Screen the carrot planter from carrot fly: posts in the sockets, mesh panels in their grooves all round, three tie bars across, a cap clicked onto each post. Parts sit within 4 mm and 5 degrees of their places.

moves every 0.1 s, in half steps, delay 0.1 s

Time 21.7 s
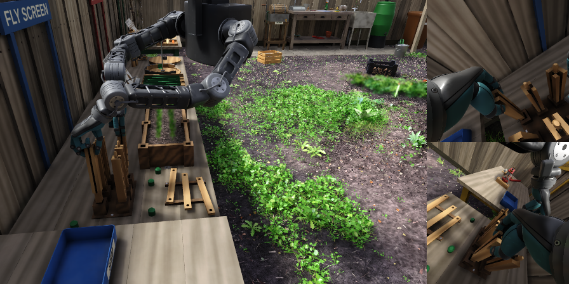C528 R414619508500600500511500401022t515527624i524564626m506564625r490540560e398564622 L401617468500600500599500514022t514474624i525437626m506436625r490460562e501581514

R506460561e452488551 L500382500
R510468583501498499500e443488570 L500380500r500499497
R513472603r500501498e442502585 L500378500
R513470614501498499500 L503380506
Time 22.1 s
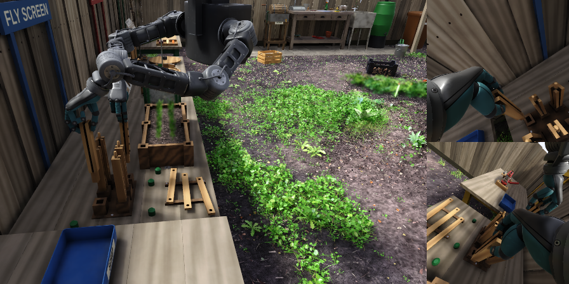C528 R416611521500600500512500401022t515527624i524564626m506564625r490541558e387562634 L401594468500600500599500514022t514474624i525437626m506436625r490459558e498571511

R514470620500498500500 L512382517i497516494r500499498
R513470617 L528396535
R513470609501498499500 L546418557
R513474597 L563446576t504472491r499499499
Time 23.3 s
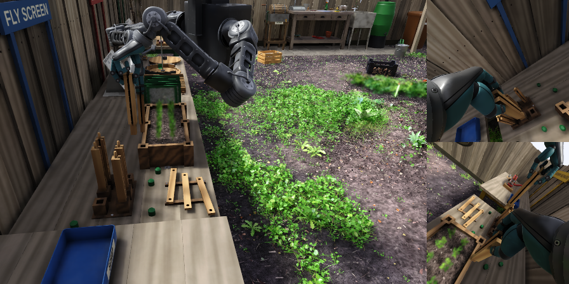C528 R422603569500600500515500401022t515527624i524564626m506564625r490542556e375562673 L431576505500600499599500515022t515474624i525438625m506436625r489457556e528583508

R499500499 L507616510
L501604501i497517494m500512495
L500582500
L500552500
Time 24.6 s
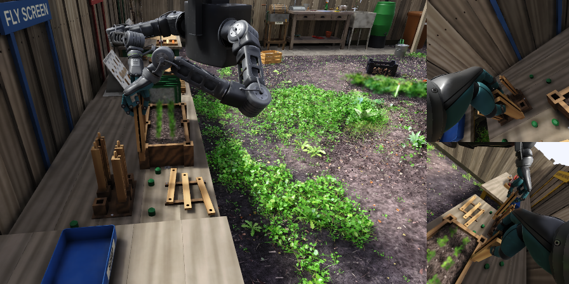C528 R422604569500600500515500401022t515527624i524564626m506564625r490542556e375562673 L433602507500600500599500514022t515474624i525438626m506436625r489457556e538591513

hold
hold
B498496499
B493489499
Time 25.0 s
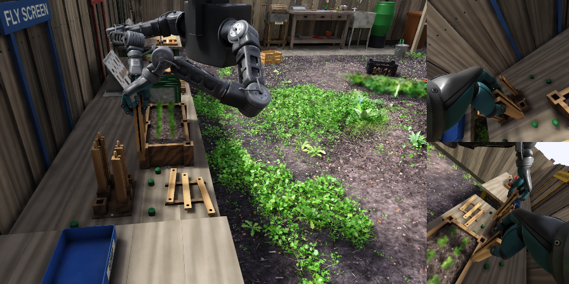C528 R422604569500600500515500401022t515527624i524564626m506564625r490542556e375562673 L433602507500600500599500514022t515474624i525438626m506436625r489457556e538591513

B487479500
Li496518493 B482470501
Ri497483494r500501499 B477461501
B473454500
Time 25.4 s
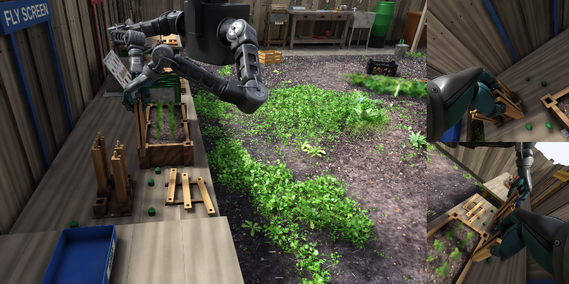C528 R420603582500600500515500401022t515527624i524564626m506564625r490542556e373562685 L431602520500600500599500515022t515474624i524438626m506436625r489457556e536591525

B469448500
B466444501
B463440501
B462437501
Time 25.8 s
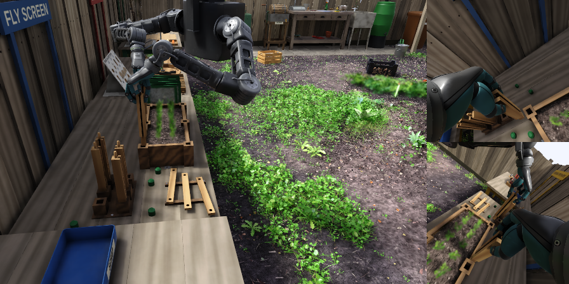C528 R417604607500600500515500401022t515527624i523564626m506564625r490543556e370562710 L428602545500600500599500515022t515474624i523438626m506436625r489457556e533591551

B462436500
B462437501
B463439501
B465442501
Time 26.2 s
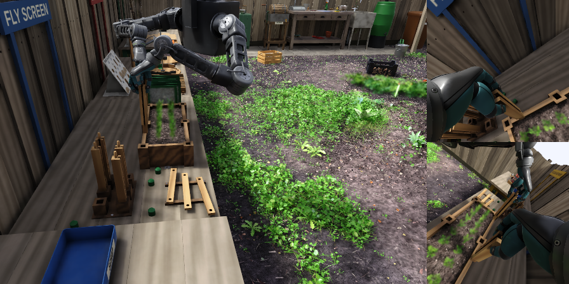C528 R413604637500600500516500401022t515527624i523564626m506564625r490543555e366562740 L424602575500600500599500515022t515474624i523438626m506436625r489457556e530591580

B468447500
B472453500
B476460500
B480468501
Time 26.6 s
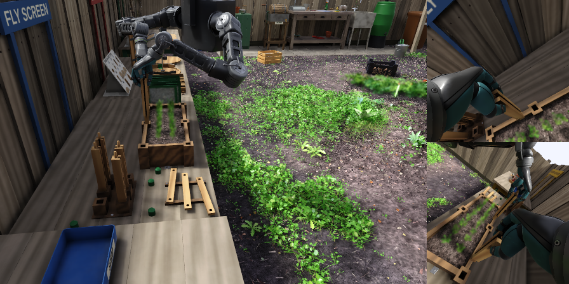C528 R410604659500600500516500401022t515527624i523564626m506564625r490543555e363562762 L421602597500600500599500515022t515474624i523438626m506436625r489457556e526591603

B485477501
Rt502527491m500488495 B492486500
hold
hold
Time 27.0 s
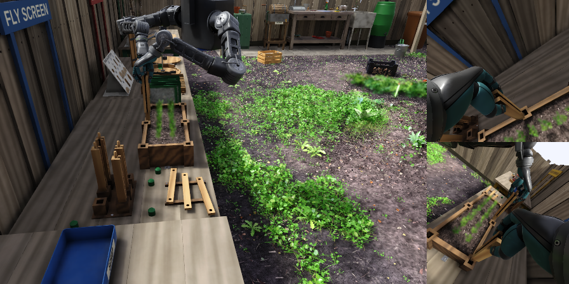C528 R409604667500600500516500401022t515527624i523564626m506564625r490543555e362562770 L420602605500600500599500515022t515474624i523438626m506436625r489457556e525591611

hold
hold
hold
hold
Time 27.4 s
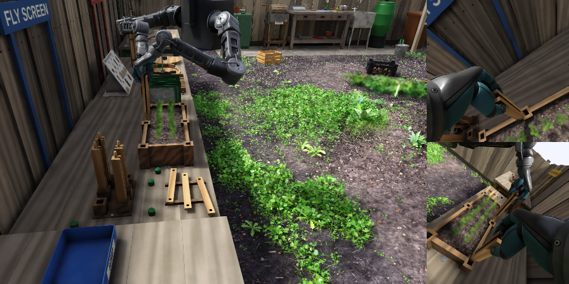C528 R409604667500600500516500401022t515527624i523564626m506564625r490543555e362562770 L420602605500600500599500515022t515474624i523438626m506436625r489457556e526591610

Lt504472490m500510496
hold
hold
R496512507501506499500 L489512506503498500500
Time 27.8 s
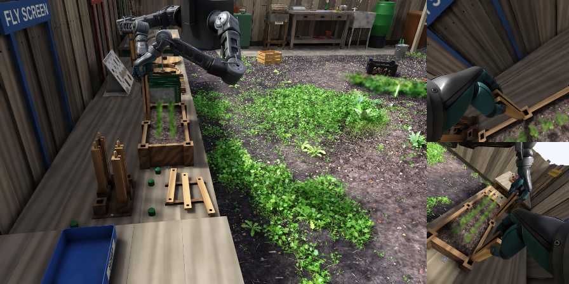C528 R409604667500600500516500401022t515527624i523564626m506564625r490543555e362562770 L420602605500600500599500515022t515474624i524438626m507436625r489457556e526591610

R495526514501510496500 L480526512504496498500
R495534514503510497500 L479532513507496498500
R497532509 L485530510
R500534500 L493526504
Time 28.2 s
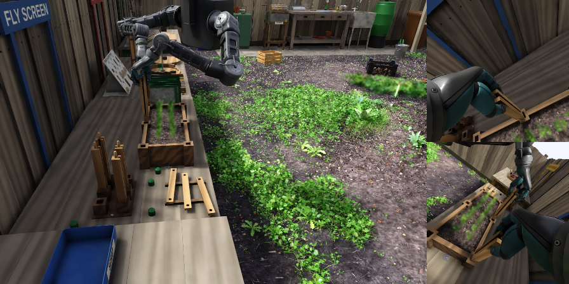C528 R408609669502600502510501401022t515527624i523564626m506564625r490543555e362565772 L417607607501600504599498517022t515474624i524438626m507436625r489457556e523594612

R501544499 L499526501
R500548500 L499534501
R500546500 L500542500
R500528500 L500546500
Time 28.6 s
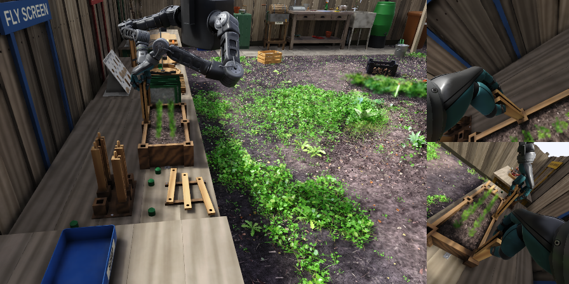C528 R408618669502600502510501401022t515527624i523564626m506564625r490543555e363569773 L416614607501600504599498517022t515474624i524438626m507436625r489457556e524596614

L500540500
L500526500
hold
L500504500
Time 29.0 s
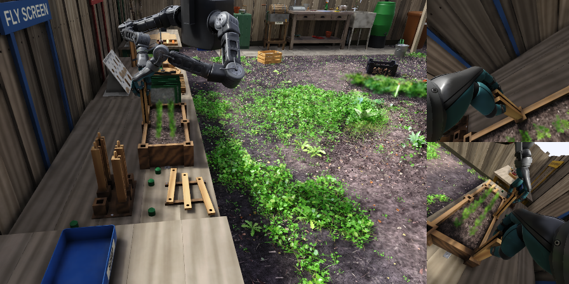C528 R408620669502600502510501401022t515527624i523564626m506564625r490543555e364570773 L416619607501600503599499517022t515474624i524438626m507436625r489457556e526597615

R500500500
hold
Rt501514496i499491497m500494498 Lt501485496i498510497m500505498
Rt500499500i500499500m500499500 Lt500500501i500501500m500501500
R500498500t500498500i500502500m500502500 L501502501t500502500i500498500m500498500
R500496500t500497500i500505500m500504500 L501500501t500503500i500495500m500495500
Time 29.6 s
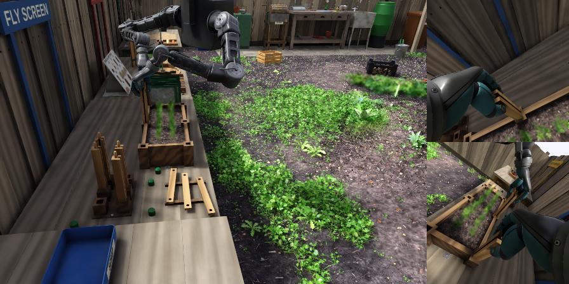C528 R408620669502600502510501401026t514524625i523564626m506565625r490543555e364570773 L416619607501600503599499517025t515477625i523437626m507436625r489457556e526597615

R500482500t500492500i500512500m500511500r500499502 L500484500t501508499i500487500m500489500r500501502
R501460501t501488500i500515500m500514500r500498506 L500458500t500513499i500483499m500485500r501502506
R500438500t501491500i500511500m500511500r500498508 L499430499t500508500i500488500m500489501r501502508
R500422500t500496500i501505500m500505500r500498507e490460493 L500416500t500503500i500495500m500495500r501502506
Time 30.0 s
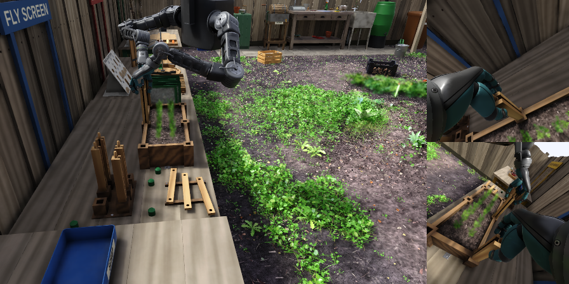C528 R408613669502600501510501401050t515514625i523579626m506578625r490541561e363567773 L416612607501600504599498517051t515487624i523421625m507422625r490459561e524595613

R494424497r500499505e490458493 L496420499500498500500t500499500r500501505
R487436496500502500500t500501500 L487438496500492500500r500500503
R471462489500504500500 L476466494500482500500t500499500
R456488483500506500500 L464490491499474499500
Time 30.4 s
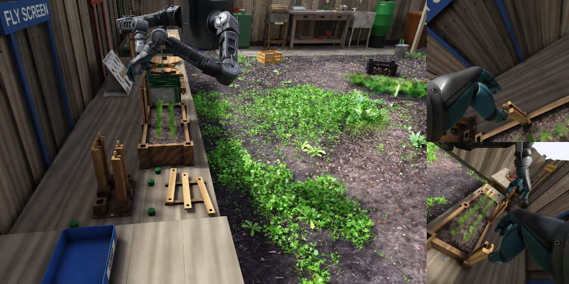C528 R406600668502600501509501400051t515514624i524580626m506579625r490540566e361561772 L414600606501600503597499523050t515486624i523421626m507421625r490460566e518592611

R434508473500508500500 L453508488499468499500
R414518465500512500500 L446514484499464499500
R401520459499514501500 L442516483499460499500
R398522456499514501500 L442516483499458499500
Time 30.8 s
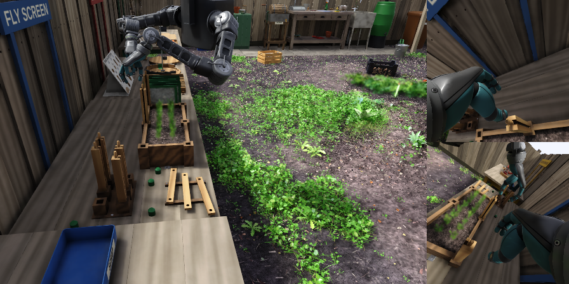C528 R390602662502600501502501400050t515514624i524580626m506579625r490540566e362562771 L404602604501600503589498546050t515486624i523421626m507421625r490460566e507592612

R398522456499514501500e501500482 L440516485497458500500
R397522457499514501500 L442514483497460500500
R397522457499514501500 L442514483497460500500
R397522457499514501500 L442514483497460500500
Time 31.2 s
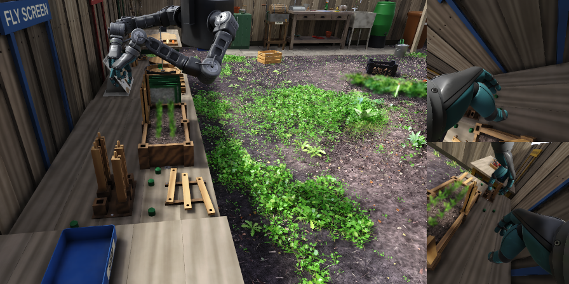C528 R369607653501600501492501400050t515514624i524580626m506579625r490540566e362562767 L392605600501600502573498569050t515486624i523421626m507421625r490460566e493592616

R400522457499514501500 L443516484497460500500
R401520459500514503500 L442516486499460501500
R416518464500512503500e507498460 L443516484499460501500
R437514473499508501500 L442516483497460500500
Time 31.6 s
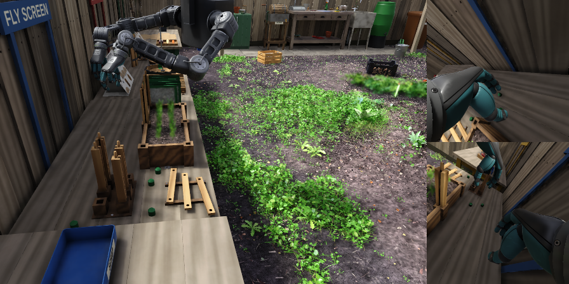C528 R350611646501600501483501401050t515514624i524580626m506579625r490540566e363563758 L380608597500600502551498586050t515486624i523421626m507421625r490460566e479589622

R461508485499504501500 L442514483497460500500
R483504495 L442514486499460501500
L452512487499466501500
L463510490497474500500
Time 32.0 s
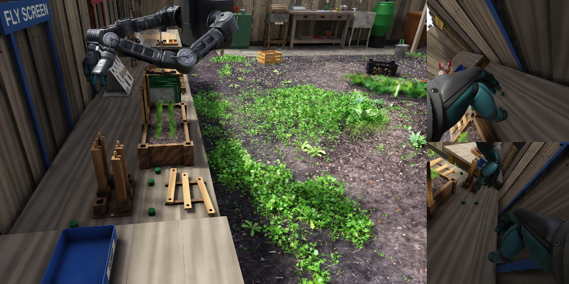C528 R345612644500600500481500402050t515514624i524580626m506579625r490540566e364563756 L369611594500600501526499597050t515486624i523421626m507421625r490460566e465582629

R500500500 L479506493497484500500
hold
hold
hold
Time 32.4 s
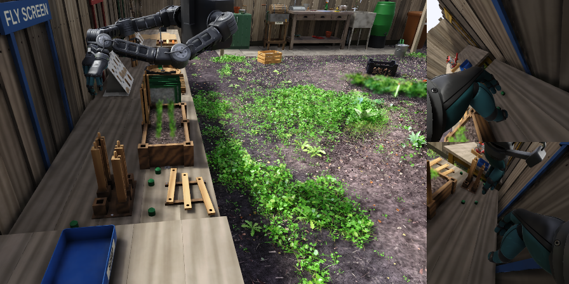C528 R345612644500600500481500402050t515514624i524580626m506579625r490540566e364563756 L366611593500600500519500598050t515486624i523421626m507421625r490460566e461579632

hold
hold
L501502499
hold
hold
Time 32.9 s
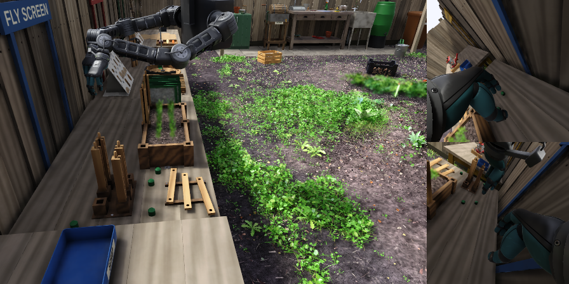C528 R345612644500600500481500402050t515514624i524580626m506579625r490540566e364563756 L367612593500600500519500598050t515486624i523421626m507421625r490460566e461579632

hold
B501502501
B505508504
B510516509
B516526514
B521534519
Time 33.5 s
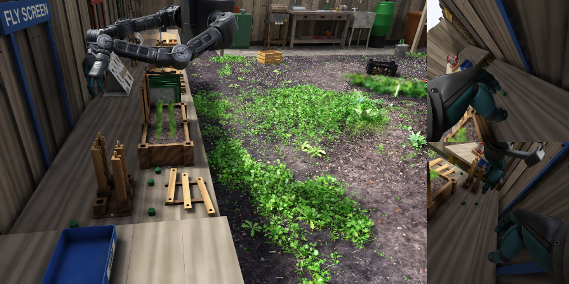C528 R347612637500600500483500402050t515514624i524580626m506579625r490540566e364563747 L369612587500600500518500598050t515486624i523421626m507421625r490460566e464579625

B526542524
B531548527
B536553530
B540556532
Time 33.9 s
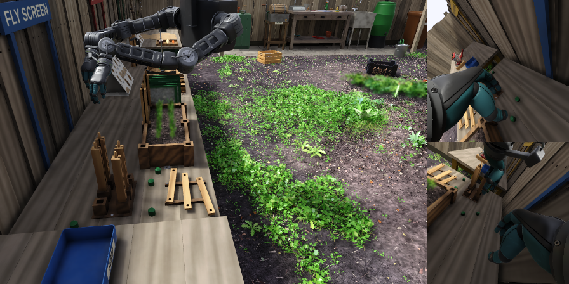C528 R356613608500600500489500401050t515514624i524580626m506579625r490540566e366563716 L382612559500600500511500599050t515486624i523421626m507421625r490460566e474579602

B543558534
B546558535
B547557535
B547555535
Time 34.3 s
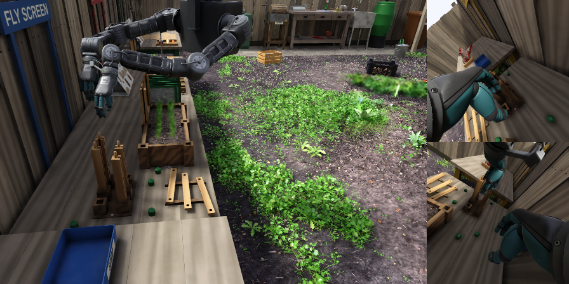C528 R370612566500600500499500400050t515514624i524580626m506579625r490540566e370563675 L400612520500600500502500600050t515486624i523421626m507421625r490460566e488579571

B546552533
B545547531
B542541528
B537535525
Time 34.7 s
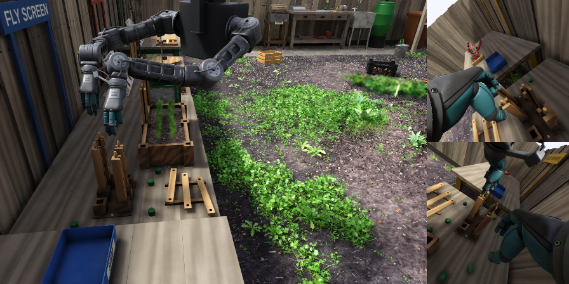C528 R385612528500600500508500400050t515514624i524580626m506579625r490540566e374563637 L419612485500600500492500600050t515486624i523421626m507421625r490460566e501579545

B531529520
B524522516
B517515511
B509508506
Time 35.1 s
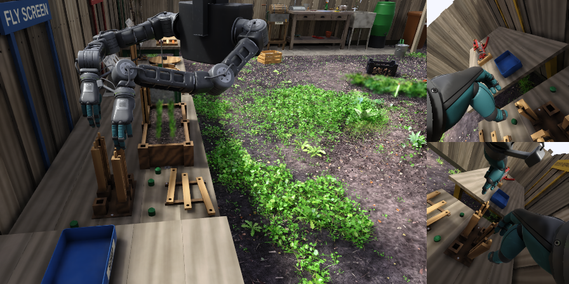C528 R394612506500600500513500401050t515514624i524580626m506579625r490540566e376563617 L430611465500600500487500599050t515486624i523421626m507421625r490460566e508579531

hold
hold
hold
hold
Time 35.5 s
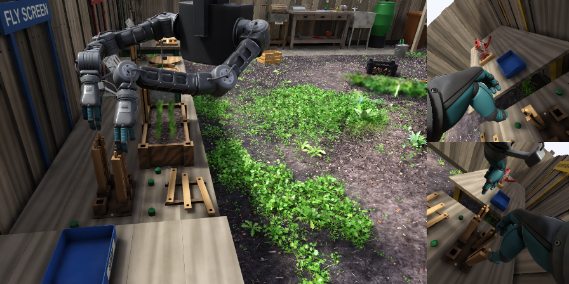C528 R394612504500600500514500401050t515514624i524580626m506579625r490540566e376563616 L431612463500600500487500599050t515486624i523421626m507421625r490460566e508579530

hold
hold
hold
R497524504500502500500t500505500i500494500m500495500
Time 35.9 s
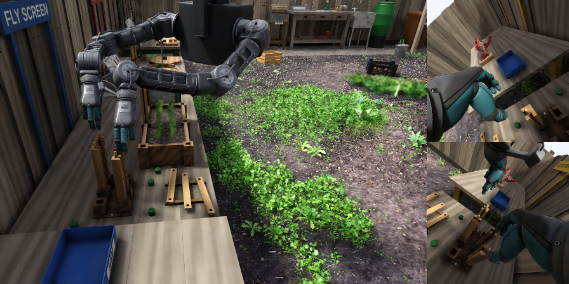C528 R395612504500600500514500401050t515514624i524580626m506579625r490540566e377563616 L431612463500600500486500599050t515486624i523421626m507421625r490460566e508579530

R495552507500504500500
R495584507500504500500t500505500i500494500m500495500
R497594504t500504500i500493500m500495500
R502586499t500504500i500493500m500495500
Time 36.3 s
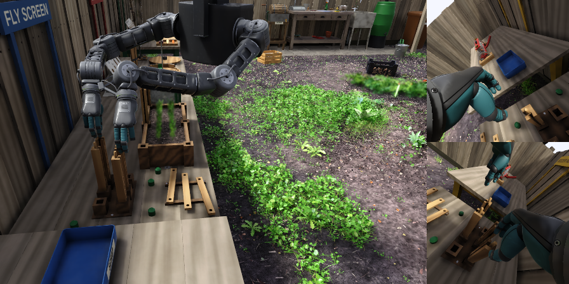C528 R394626505500600500512500401039t515519625i524572626m506573625r490540566e378569617 L431612463500600500486500599050t515486624i523421626m507421625r490460566e508579530

R502564499t500504500i500493500m500495500
R500534500t500504500i500493500m500495500
R498514501t500505500i500493500m500495500
Rt500505500i500493500m500495500
